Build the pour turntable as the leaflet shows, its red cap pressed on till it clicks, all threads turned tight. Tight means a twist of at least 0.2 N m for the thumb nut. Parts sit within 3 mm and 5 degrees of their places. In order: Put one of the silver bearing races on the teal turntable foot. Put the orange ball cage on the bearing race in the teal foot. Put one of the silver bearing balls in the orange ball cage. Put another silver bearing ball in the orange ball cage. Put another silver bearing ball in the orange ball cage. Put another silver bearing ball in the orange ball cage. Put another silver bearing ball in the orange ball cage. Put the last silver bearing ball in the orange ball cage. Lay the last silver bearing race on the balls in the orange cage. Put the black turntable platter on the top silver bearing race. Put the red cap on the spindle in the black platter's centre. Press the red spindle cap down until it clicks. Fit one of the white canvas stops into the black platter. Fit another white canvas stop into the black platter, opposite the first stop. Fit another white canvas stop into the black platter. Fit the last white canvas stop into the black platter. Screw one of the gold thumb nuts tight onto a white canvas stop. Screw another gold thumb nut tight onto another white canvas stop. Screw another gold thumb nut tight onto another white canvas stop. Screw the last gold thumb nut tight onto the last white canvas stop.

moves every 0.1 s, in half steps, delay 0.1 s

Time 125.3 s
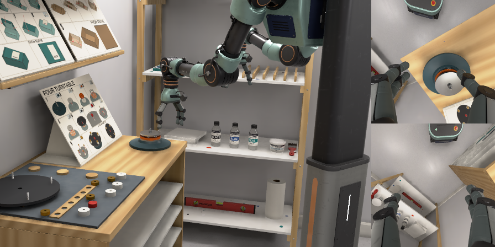C514 R561588802501600500419500442126t500425646i512574647m488574647e610548741 L488621739500600500430500429094t500557645i512445647m488444647e533557672

hold
hold
hold
hold
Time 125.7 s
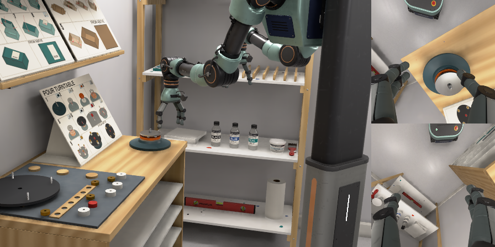C514 R564588803500600500418500442126t500425646i512574647m488574647e611548741 L491620739500600500429499429094t500557645i512445647m488444647e534557672

hold
hold
L492498481499500502500t500494500i500503500m500503500
L486496461498502503500t500486500i500511500m500511500
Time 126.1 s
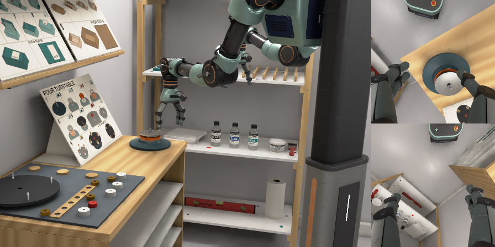C514 R562588803500600500419500442126t500425646i512574647m488574647e611548742 L489621738500600499430499429093t500556645i512445647m488445647e534558672

L470496433496504507500i500511500m500512500
L457498416495504509500t500492500i500511500m500512500
L449500406495504509500t500497500i500511500m500512500
L444500403495506509500t500498500i500512500m500512500
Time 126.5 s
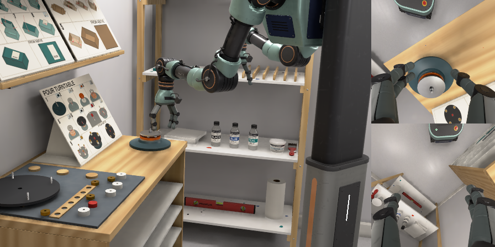C514 R563588803500600500419500442126t500425646i512574647m488574647e611548742 L481621723494600496428493431068t500544646i512458647m488459647e531562660

L442500402495506509500t500496500i500512500m500512500
L441500404494506510500t500492500i500512500m500512500
L442502409492504509500t500488500i500506500m500505500
L441502411492504509500t500488500i500505500m500505500
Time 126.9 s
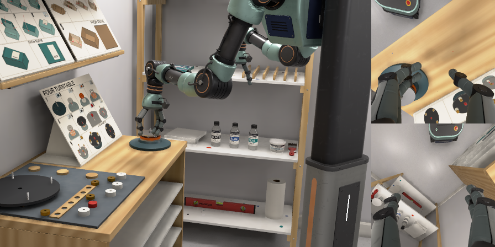C514 R562588803500600500419500442126t500425646i512574647m488574647e611548742 L468621703487599493426486435047t500536646i512472647m488472647e525563644

L439502407492504509500t500498499i500504499m500504499
L441502408495506509500t500491498i500510498m500510498
L440502410495506509500t500497500i500502500m500502500
L439502407494506510500t500490499i500505499m500505499
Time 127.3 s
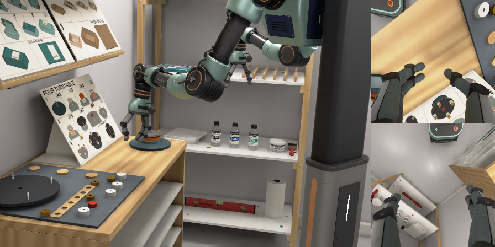C514 R562588803500600500419500442126t500425646i512574647m488574647e611548742 L455622684481598489424478438032t500527644i512478646m488478646e517560629

L441502408492504509500t500500501i500496501m500496501
L442502409492504509500
L439500407492504509500
L439500407492506509500
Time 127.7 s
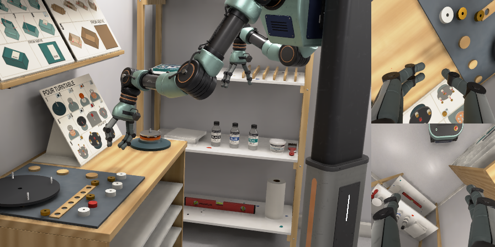C514 R562588803500600500419500442126t500425646i512574647m488574647e611548742 L442623665474595484424470442034t500527645i512475647m488475647e510554616

L439502407493506508500
L441502408495504509500
L441500408494504510500
L442500409492504509500
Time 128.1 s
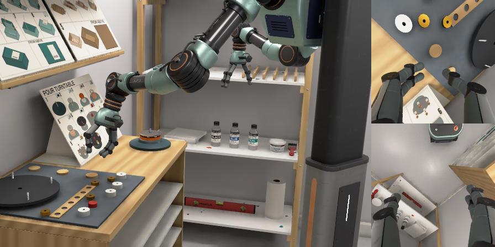C514 R562588802500600500419500442126t500425646i512574647m488574647e611548742 L429624646468593481424463446035t500527645i512474647m488474647e505547607

L441502408492504509500
L441502411492506509500
L441500408492506509500
L443500412492504509500
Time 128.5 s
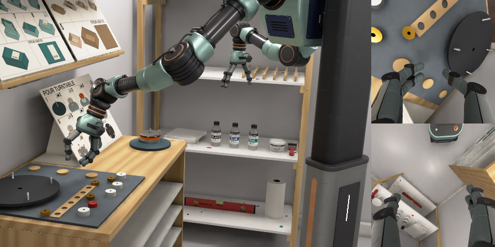C514 R562588803500600500419500442126t500425646i512574647m488574647e611548742 L415625627462590477425456451035t500527645i512474647m488474647e501541603

L448502420493504508500
L457504435494504506500
L475512457497502505500
L491520480
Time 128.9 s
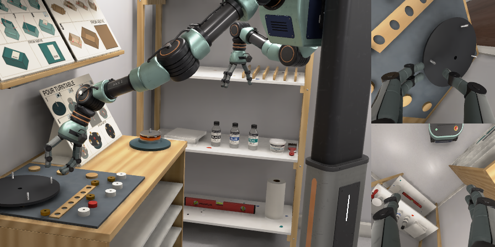C514 R562588802500600500419500442126t500425646i512574647m488574647e611548742 L406627613458587475425451455035t500527645i512474647m488474647e498540606

L501514494499500502500
hold
L503496499
hold
L503500499
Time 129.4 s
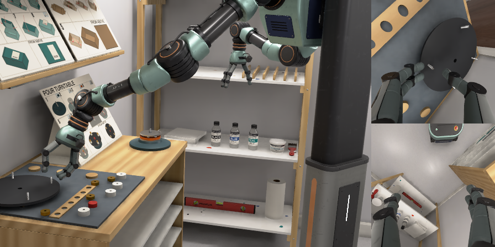C514 R562588803500600500419500442126t500425646i512574647m488574647e611548742 L405629612457587474426450455035t500527645i512474647m488474647e498541608

L505512499
L508526498
L508530498
L504524500
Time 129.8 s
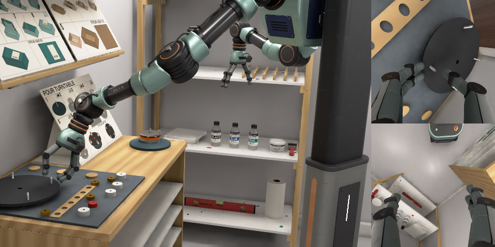C514 R562588802500600500419500442126t500425646i512574647m488574647e611548742 L406633612458587474426450455035t500527645i512474647m488474647e498543612

L504514500499502502500
hold
L504498498
hold
